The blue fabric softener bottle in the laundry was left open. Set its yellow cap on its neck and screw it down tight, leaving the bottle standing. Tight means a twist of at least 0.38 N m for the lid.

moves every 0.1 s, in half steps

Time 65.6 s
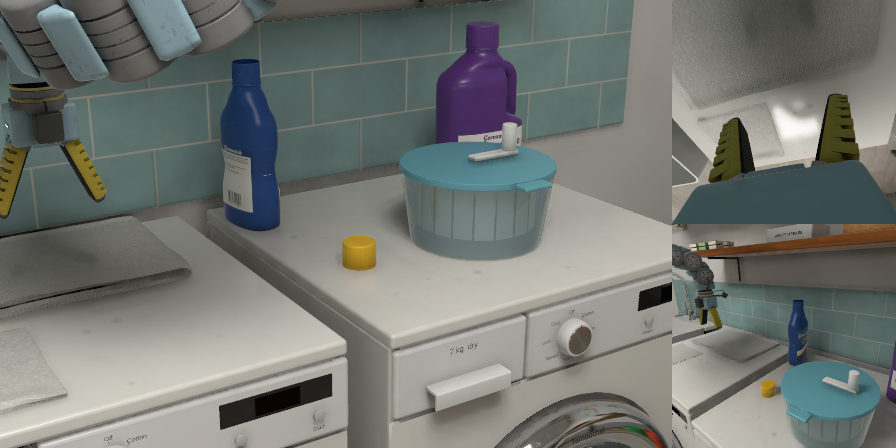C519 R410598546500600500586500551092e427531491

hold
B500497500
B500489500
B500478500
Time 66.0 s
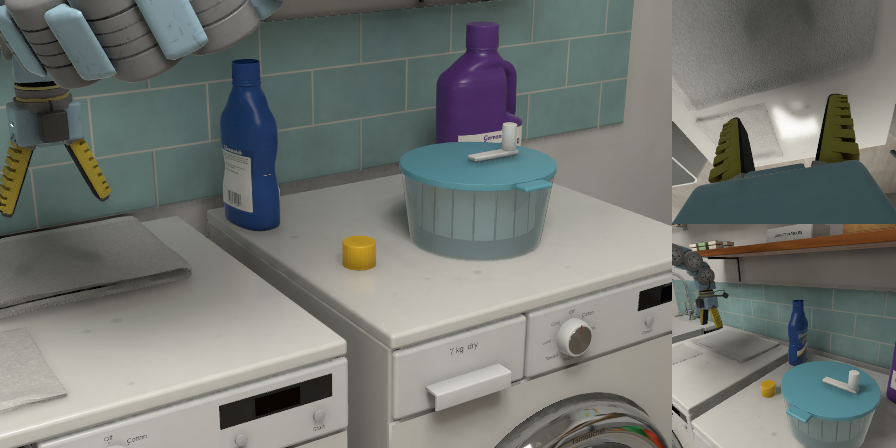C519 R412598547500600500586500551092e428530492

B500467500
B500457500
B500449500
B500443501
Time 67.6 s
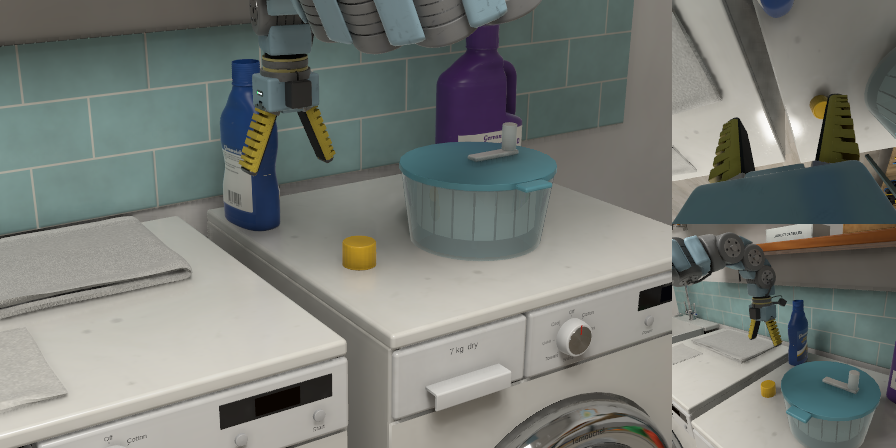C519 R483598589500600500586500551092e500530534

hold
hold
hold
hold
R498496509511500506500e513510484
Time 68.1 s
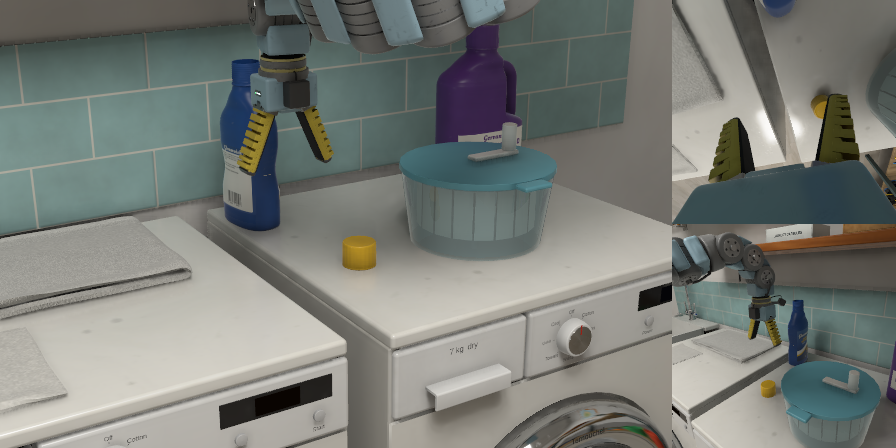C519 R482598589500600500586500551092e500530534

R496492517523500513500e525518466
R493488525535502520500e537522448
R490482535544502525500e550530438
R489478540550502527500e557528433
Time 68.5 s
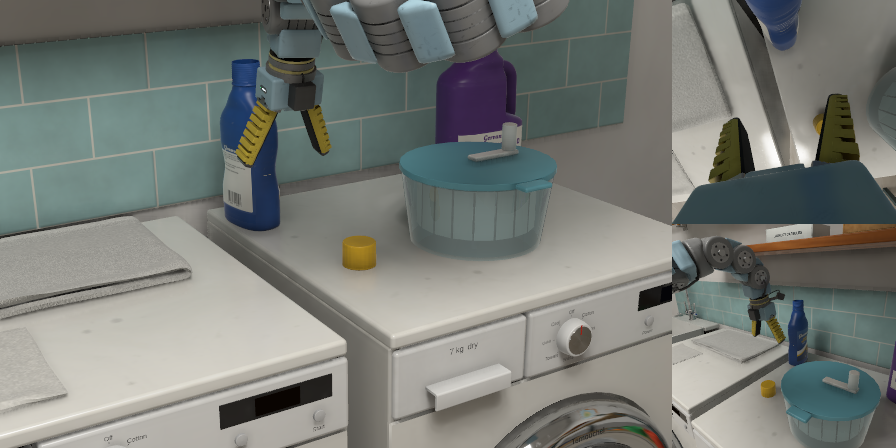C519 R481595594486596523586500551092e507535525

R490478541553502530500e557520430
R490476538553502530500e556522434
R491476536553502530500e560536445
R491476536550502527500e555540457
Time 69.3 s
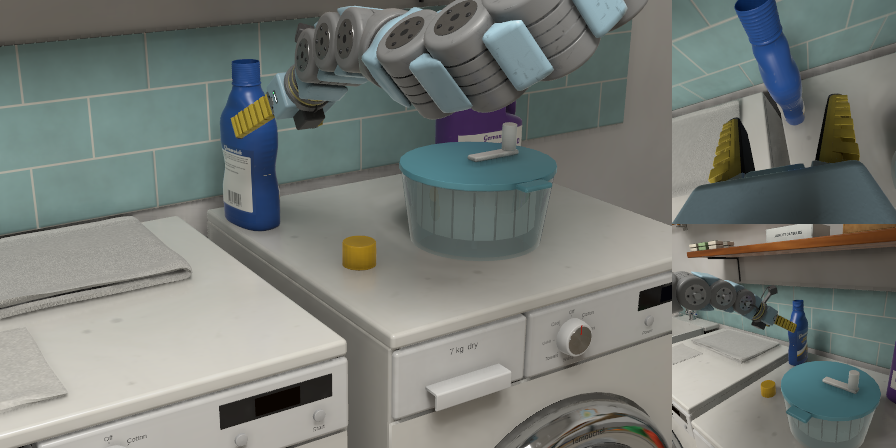C519 R478586608460555573588500548092e526547508

hold
hold
hold
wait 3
R497500500
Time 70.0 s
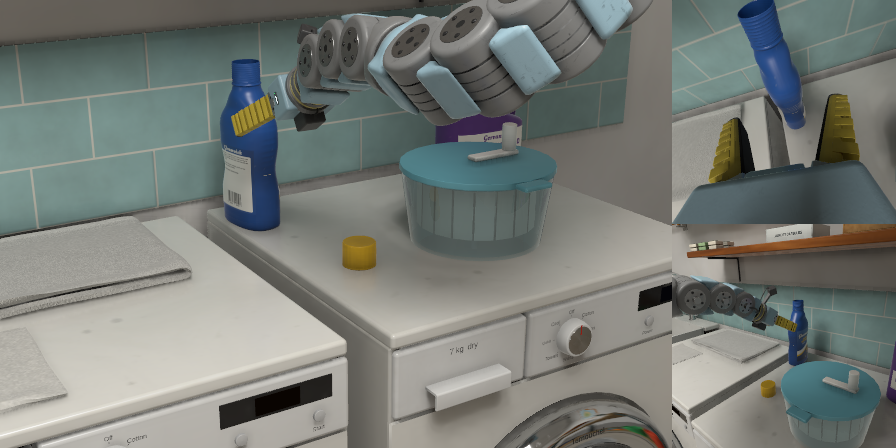C519 R478586608459553574588500548092e527548508

hold
hold
hold
R500494500e498492499
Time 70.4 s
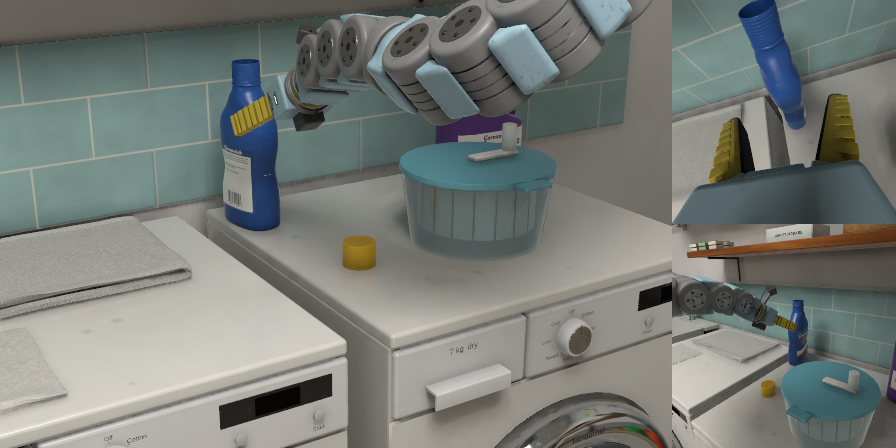C519 R477586608459553574588500548092e527548508

R500482500e498480499
R500466500e500468500
R500454500e498458499
R500454500e498456499
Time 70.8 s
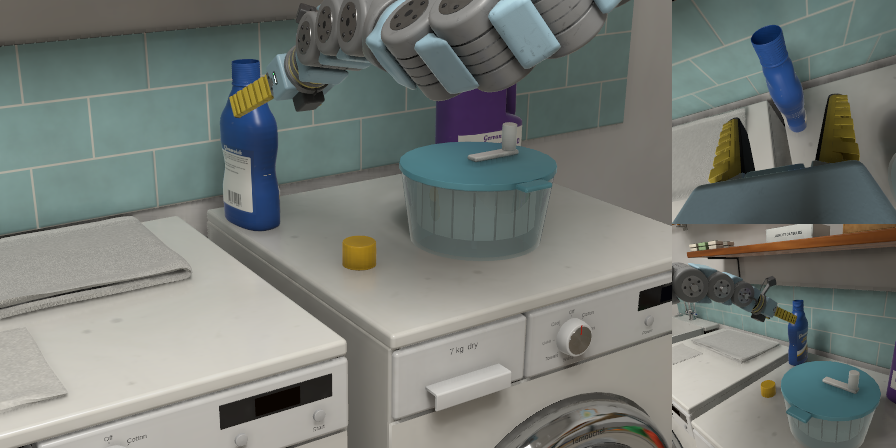C519 R477578608459553574587500548092e526542508

R500460500e500460500
R502462501e500460500
R502468501e502464501
R500482500e502478501
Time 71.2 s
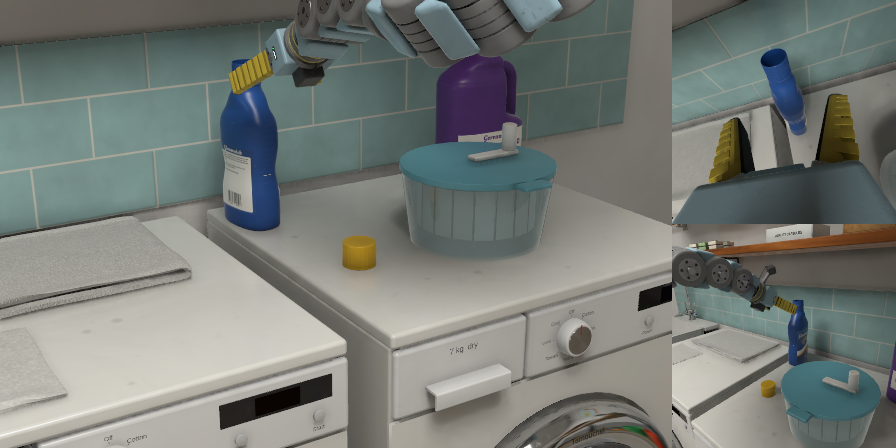C519 R477570608459553574588500548092e526533508

Re502492501
hold
hold
hold
R491500518
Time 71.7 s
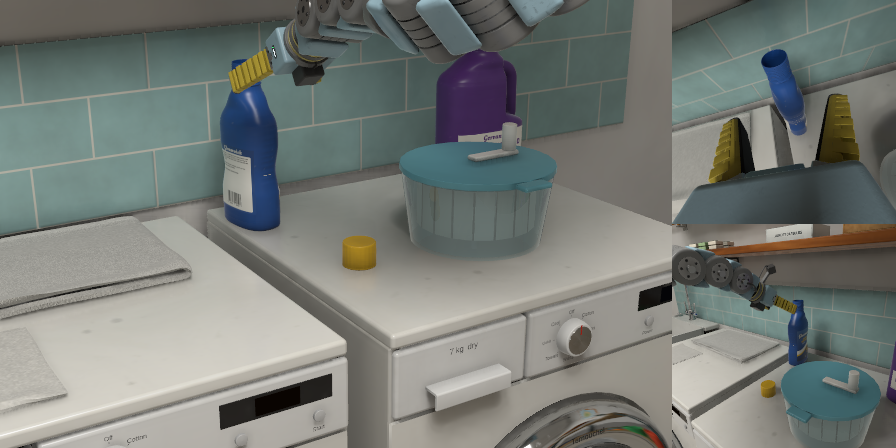C519 R477570608459553574588500548092e527532508

R480502538
R468502559
R465504569
R465502572
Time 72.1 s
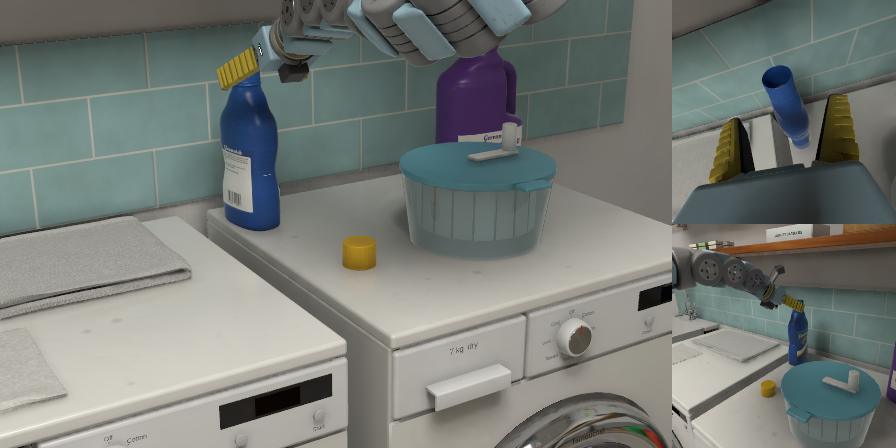C519 R471571620459553575588500548092e521535519

R467504560
R478504544
R485502529
R493502512
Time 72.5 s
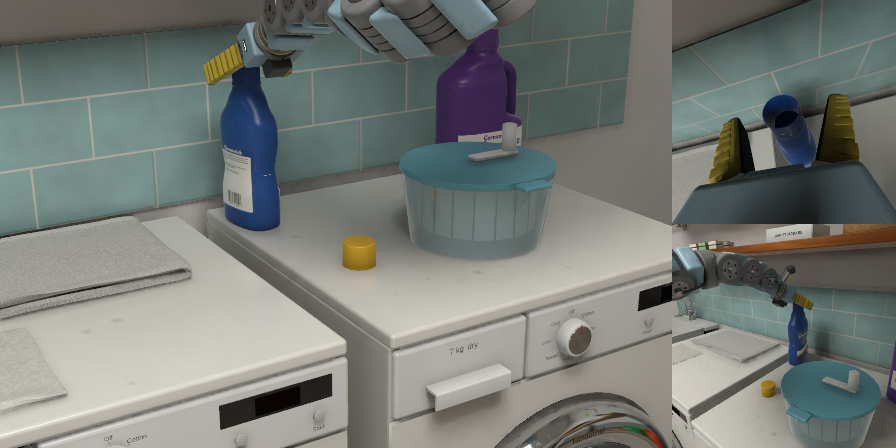C519 R465572630459553574588500548092e516536530

hold
hold
hold
hold
R500500500500500500460
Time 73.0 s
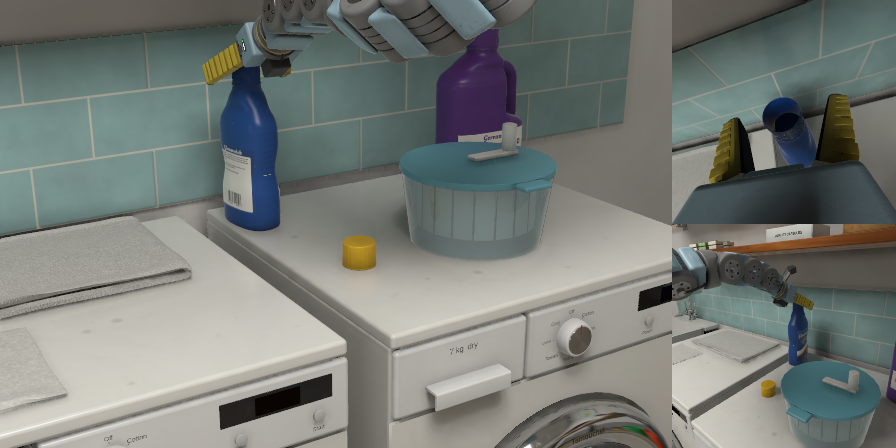C519 R465572631459553574588500548092e516536531

R500500500500500500460
R500500500500500500460
R500500500500500500460
R500500500500500500460
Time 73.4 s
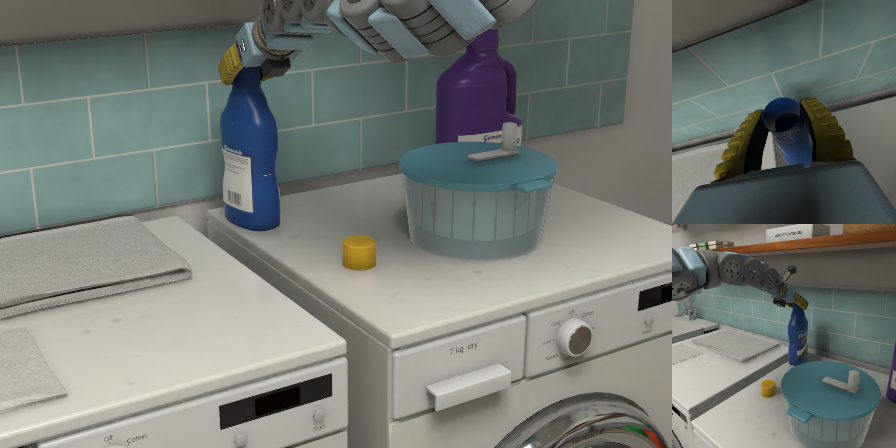C519 R465572631459553574588500548044e516536531

R500500500500500500490
R500502500500500500490
R500502500500500500490
R500502500500500500490
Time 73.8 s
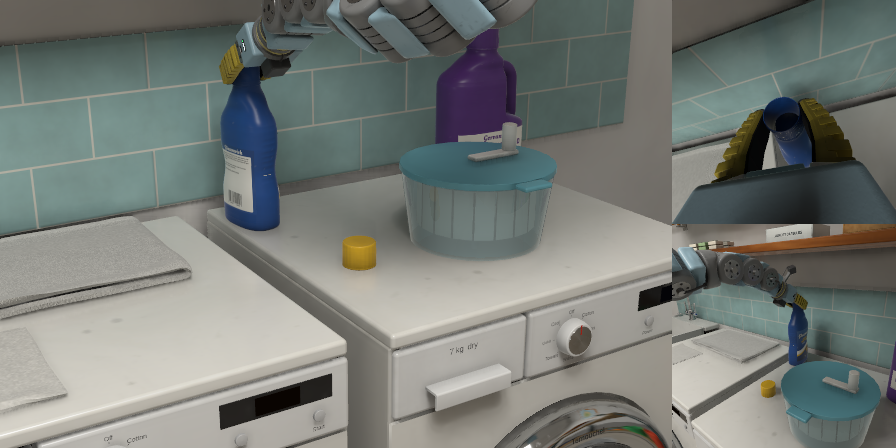C519 R465572631459553574588500548039e516536531

hold
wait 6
R500496500
R500488500
R502480494
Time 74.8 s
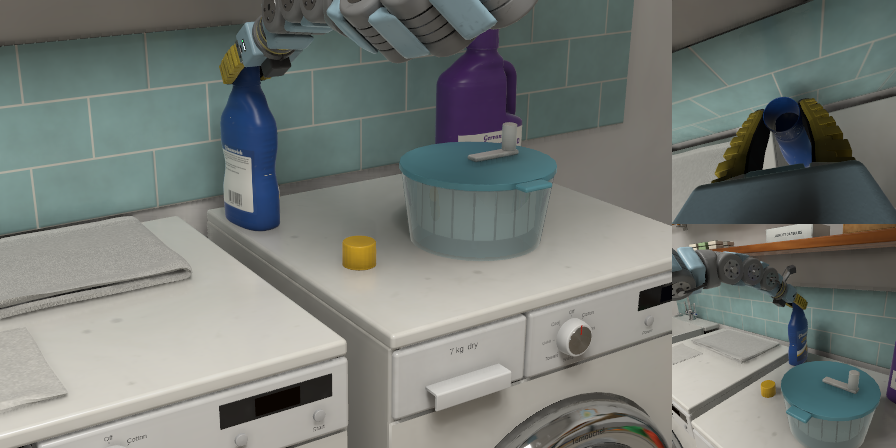C519 R465572630459553574587500548039e516536531

R504474488501498498500
R505480475502494501500
R506484464502492501500
R511490455502492501500
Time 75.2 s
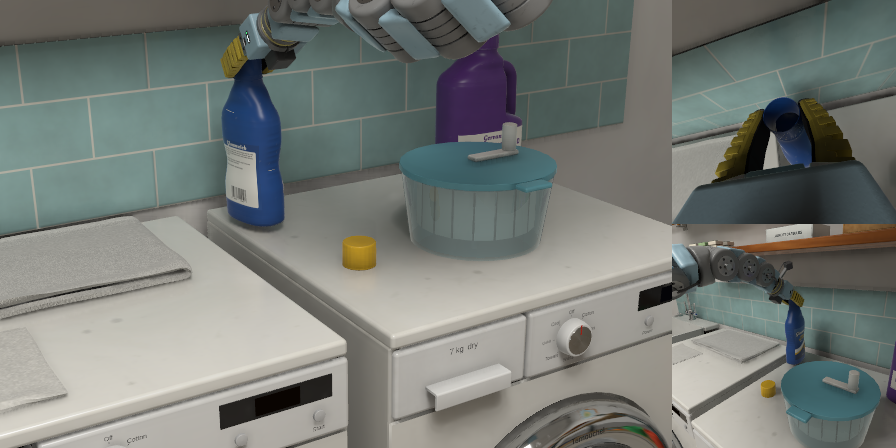C519 R467568625456554572586501552039e519536526

R512492453503492500500
R511496445503490500500
R512496440502488501500
R514496434502488501500
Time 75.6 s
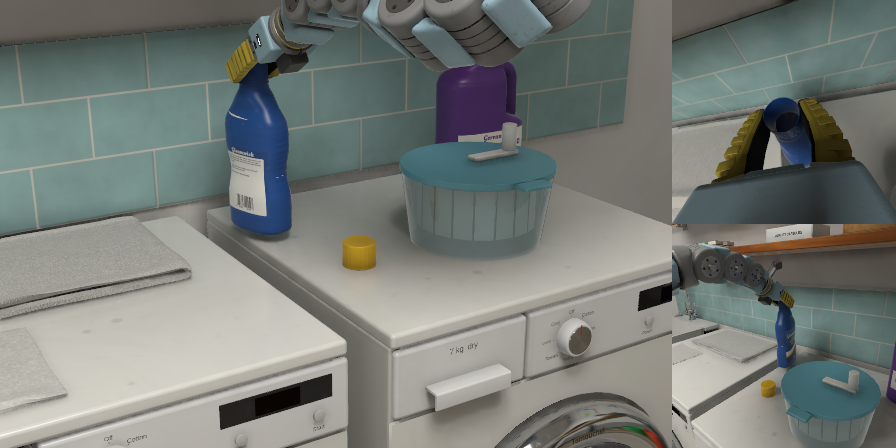C519 R470568613451554568581500558039e528537518

R514496432503486500500
R516494433502486501500
R516496433503486503500
R511496432503486503500
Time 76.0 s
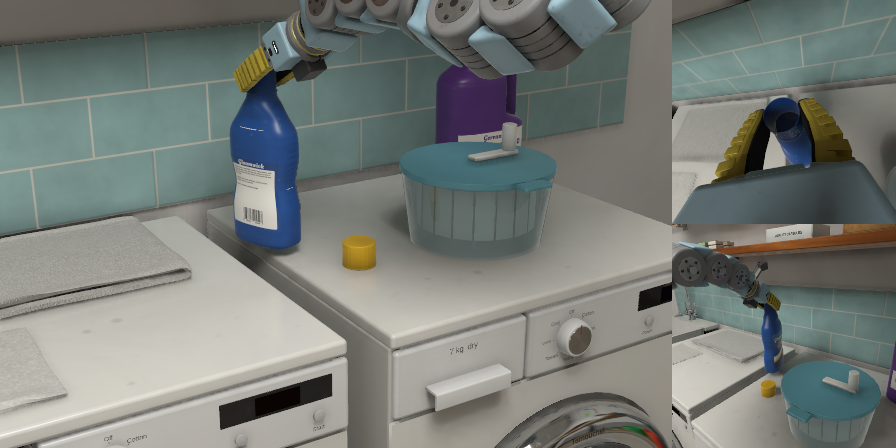C519 R473568597444554563575500567039e540537508

R511496429502486501500
R508494429500486500500
R500494430502486501500
R494498428502486501500
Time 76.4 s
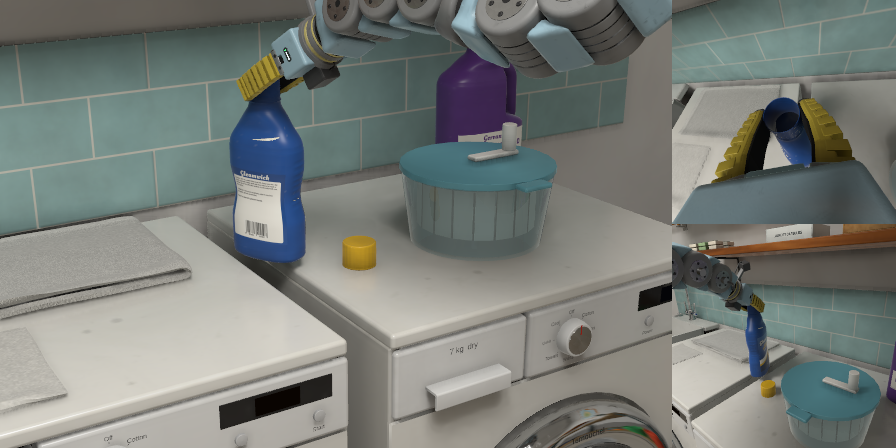C519 R475567582437553557567500574039e551535500

R488498426500484500500
R477496433500484500500
R467492440502484501500
R460494445502486501500
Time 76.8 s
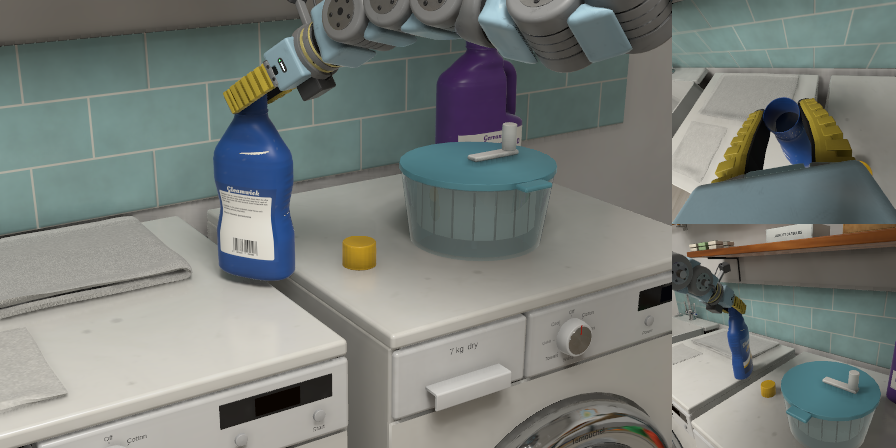C519 R471568567431553550558500581039e556532494

R459496449500488500500
R460494454500488500500
R467498461498488499500
R471500466500490500500
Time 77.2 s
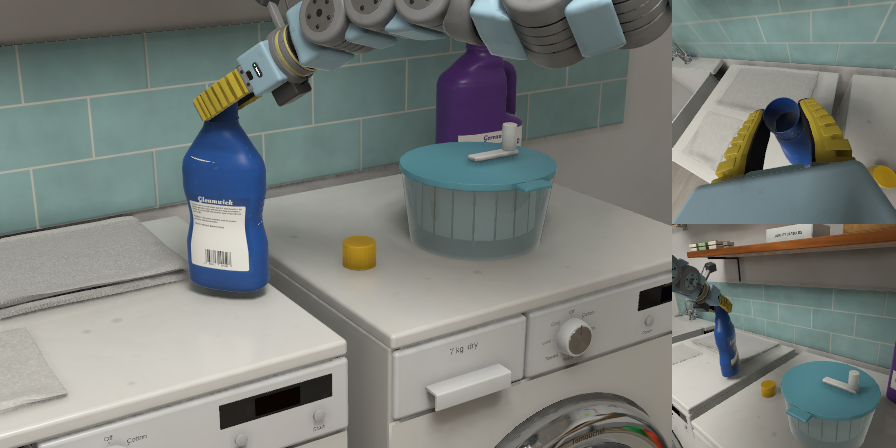C519 R462568556427554543551500586039e553531491

R476502473502492501500
R484508482
R492510491500498500500
R497510497
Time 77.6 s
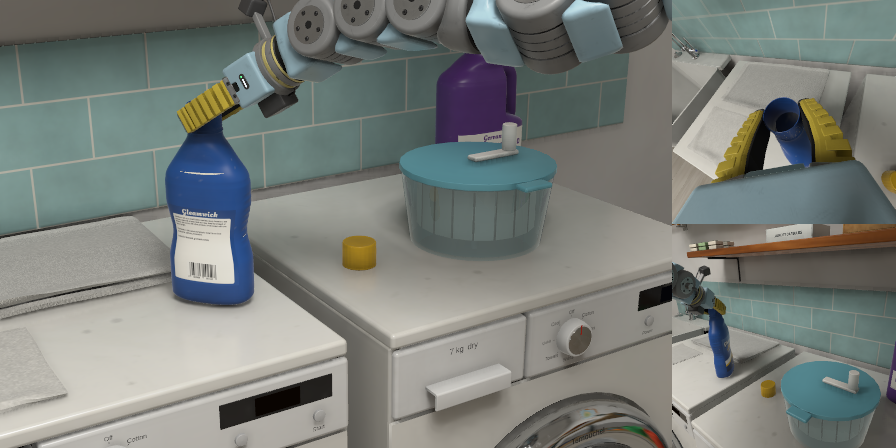C519 R458571552425553541548500588039e552532491

R500508500
R500504500
hold
hold
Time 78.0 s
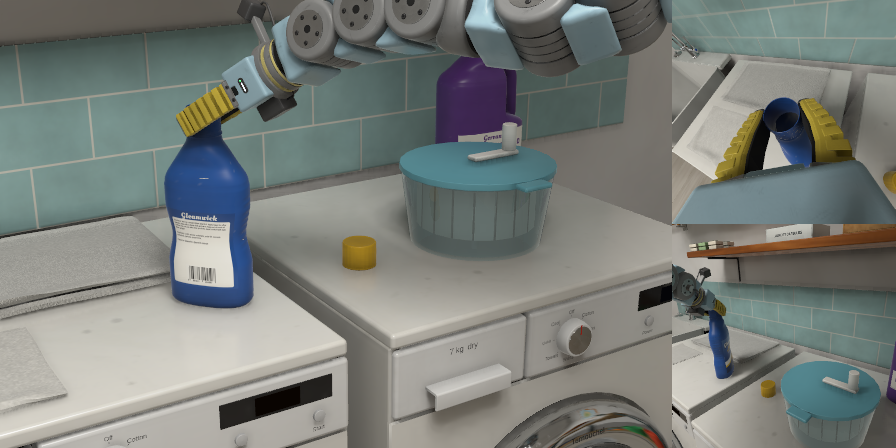C519 R458571552425553541548500588039e552533491

R503496500500500500500
hold
hold
hold
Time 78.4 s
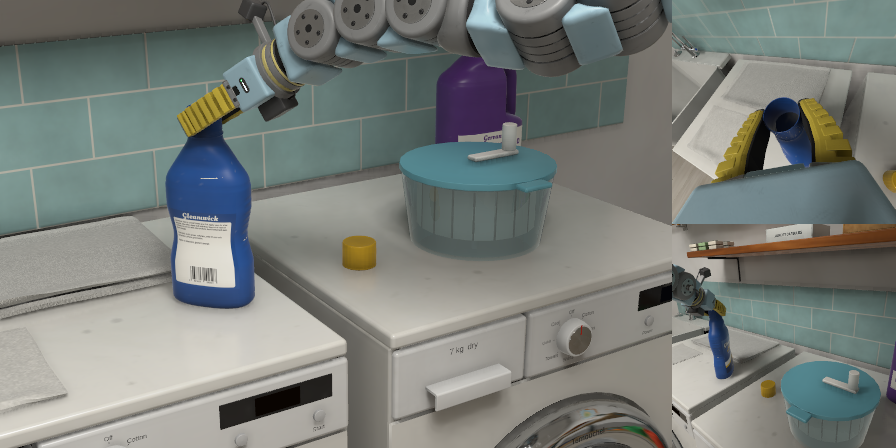C519 R458571552426553540548500588039e552533491

hold
R500496500500500500500
hold
hold
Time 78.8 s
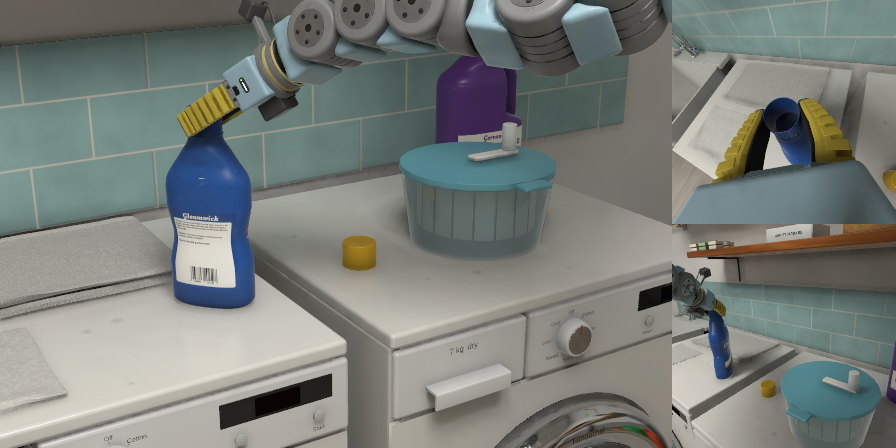C519 R458571552426554540548500588039e552533491

hold
R499500502500500500540
R499500502500500500540
R500500500502500501540
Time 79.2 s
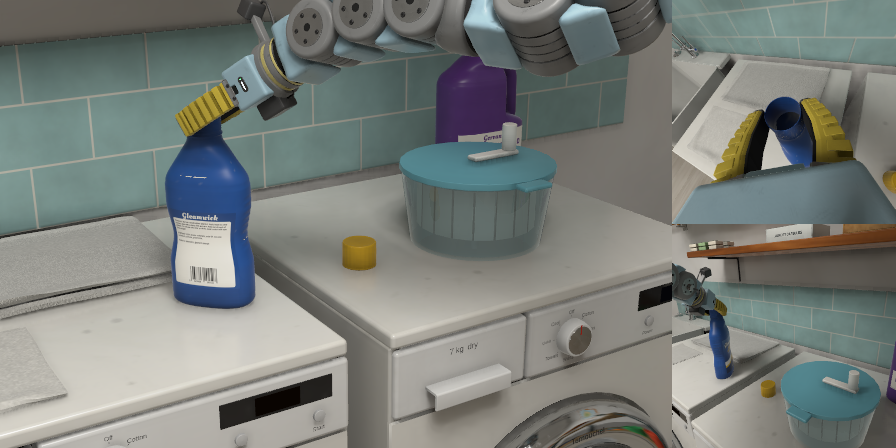C519 R458571553426554540548501588051e551533491

R503500497500500500540
R501500498500500500523
hold
hold
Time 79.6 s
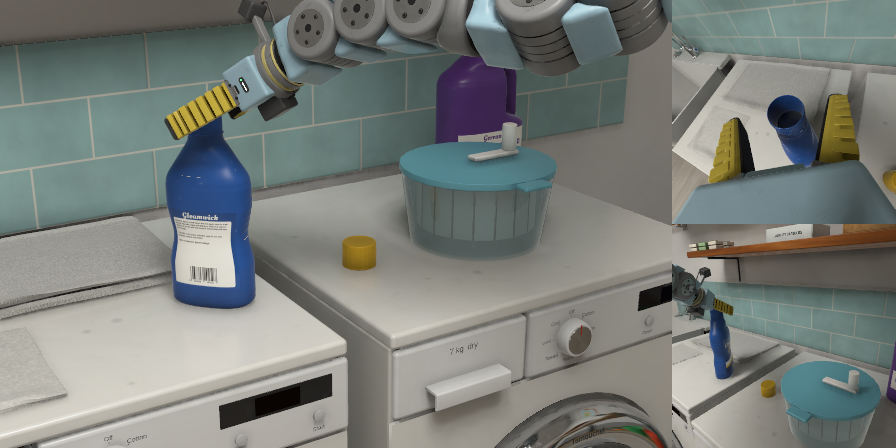C519 R458571552426553540548500588092e552533491

hold
R501500498
R517500488
R538502479498500496500
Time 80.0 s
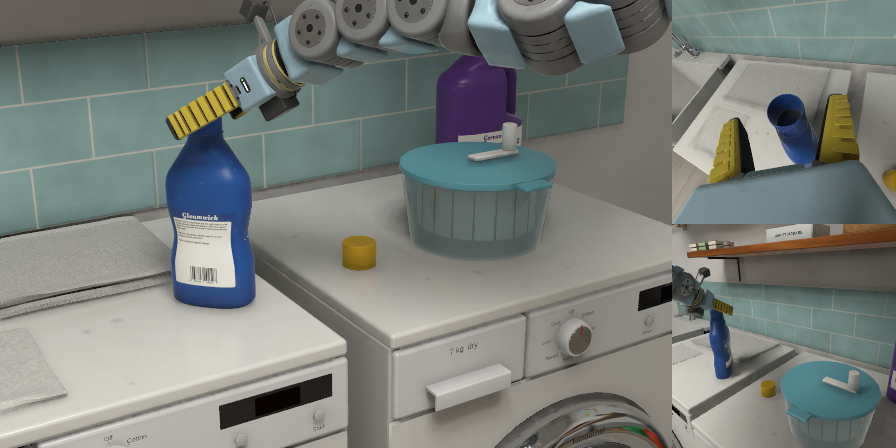C519 R460571551426553540548500588092e553532490

R567510484494500485500
R587520501487502474500e547476505
R587538526482504465500e518492522
R572546551479506460500e467506535
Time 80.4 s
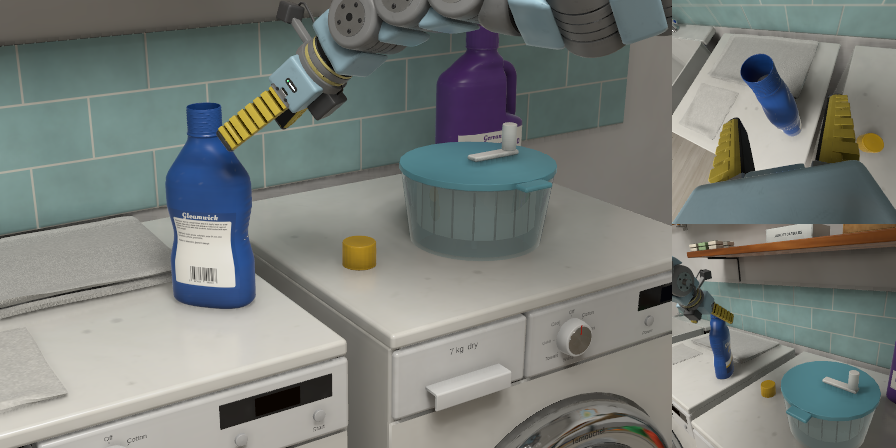C519 R476576551436568536549500587092e561528491

R558550555476506457500
R553546553477506461500
R548546552478504464500
R549548550479504465500
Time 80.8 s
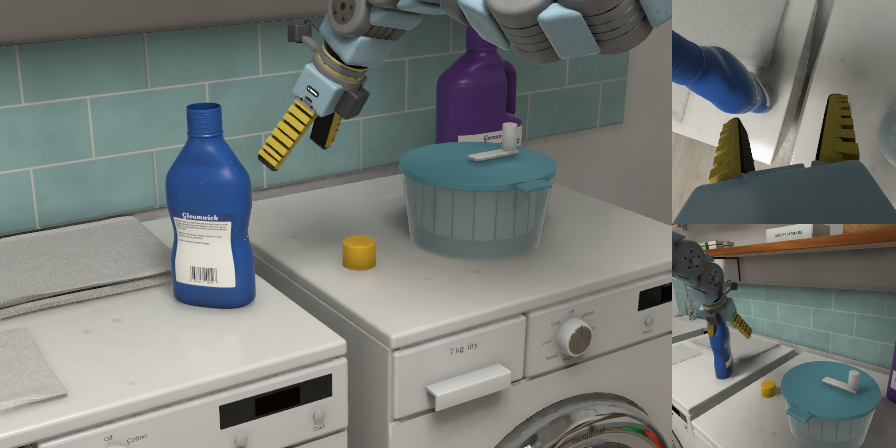C519 R488587562459588524551500586092e549532501

R548550549481504466500
R546554548480504468500
R547560551481504469500
R549564550483504471500
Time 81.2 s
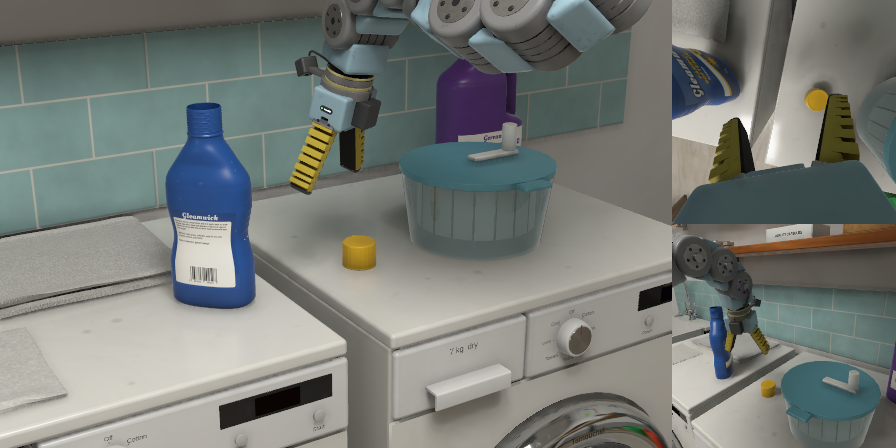C519 R498599573481597512554500584092e538538515

R546566545483504473500
R541560541486504479500
R533548529488502483500
R521532522492502488500
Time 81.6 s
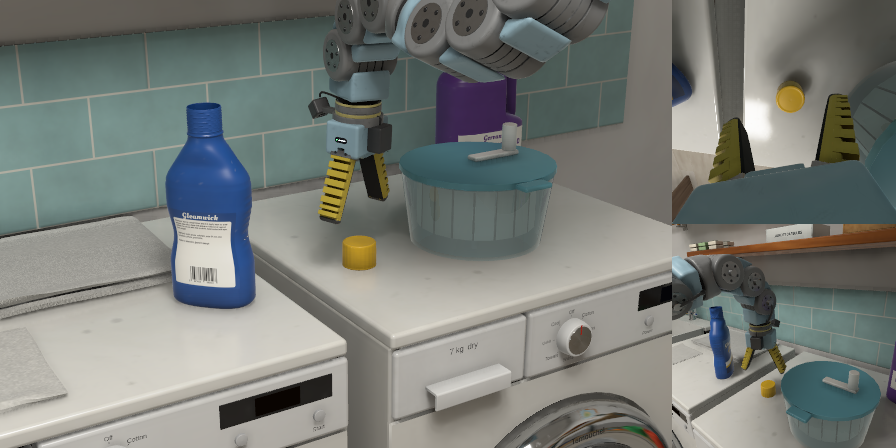C519 R507612582498600501556500583092e534544530

R510514510
hold
R500502497
hold
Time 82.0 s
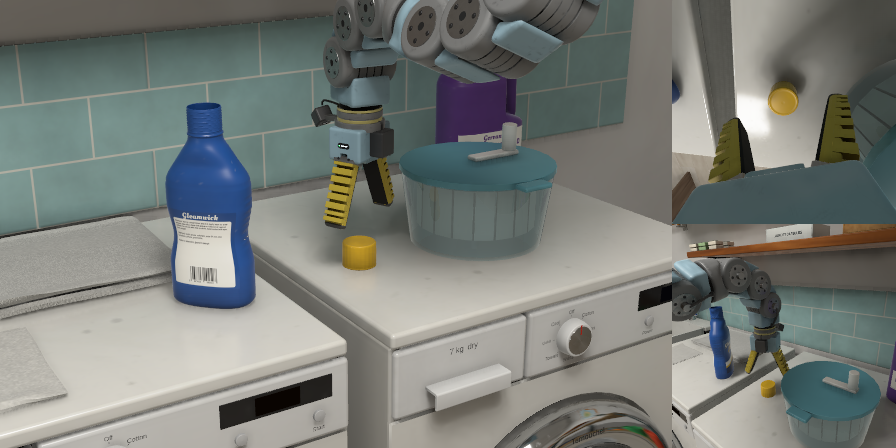C519 R508614583500600500557500582092e534544532

hold
hold
R501500498
hold
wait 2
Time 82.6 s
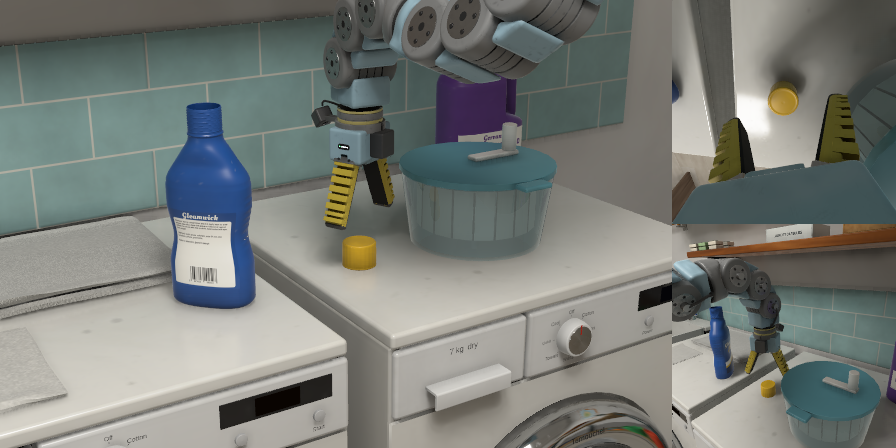C519 R509614583500600500557500583092e534544532

R498510499
R500524497
R501536498e496510499
R502542501
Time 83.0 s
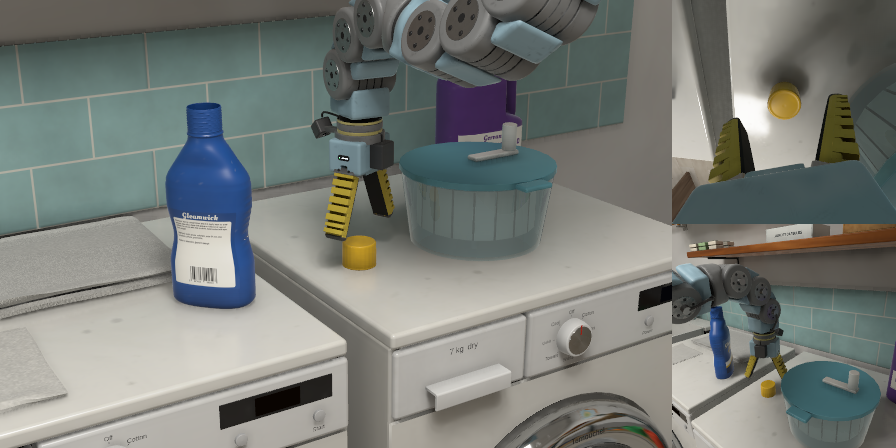C519 R509620582500600499556500583092e533546532

R497542503
R500538500
R499526502
R502516501
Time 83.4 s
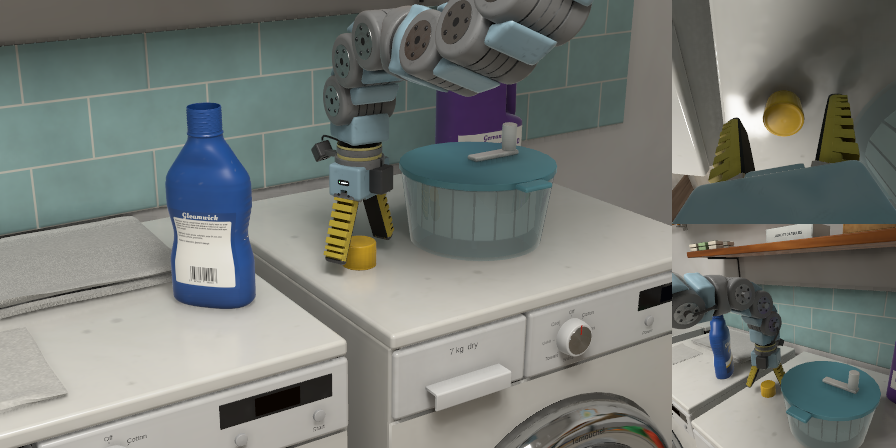C519 R508628583500600500557500582092e533548534

R501508498
R500502500
hold
hold
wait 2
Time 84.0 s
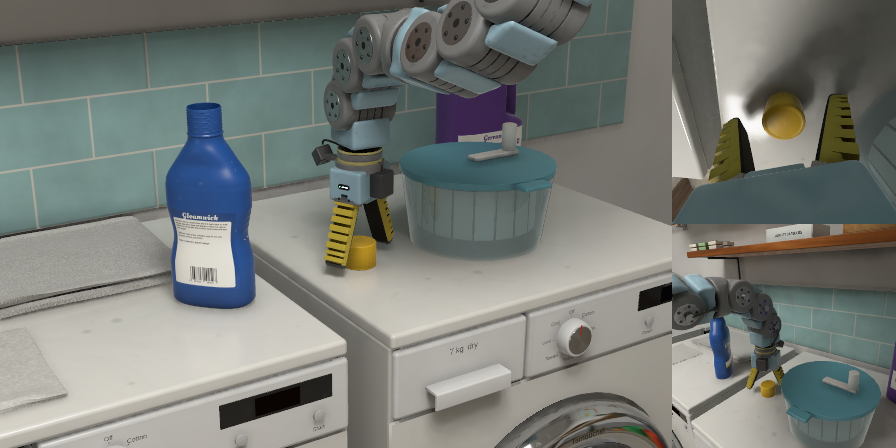C519 R509629583500600500557500582092e534549533

R500500500500500500460
R500500500500500500460
R500500500500500500460
R500500500500500500460
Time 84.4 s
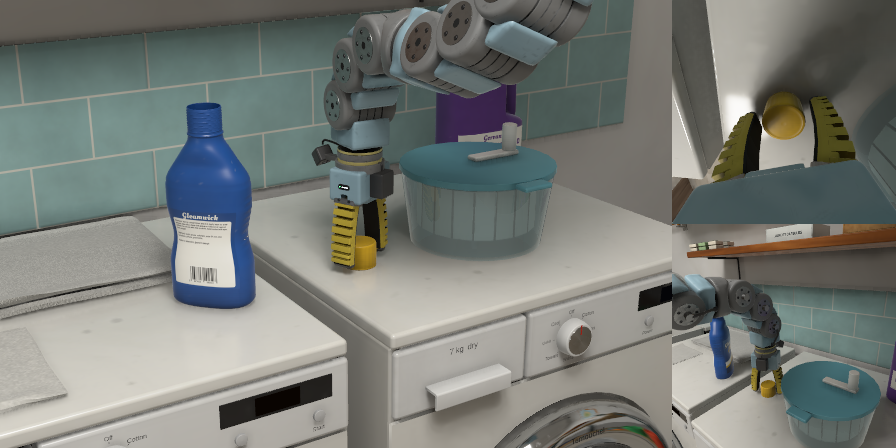C519 R509629583500600500557500582054e534549533

R500500500500500500460
R500500500500500500460
R500500500500500500490
R500500500500500500490
R500500500500500500490
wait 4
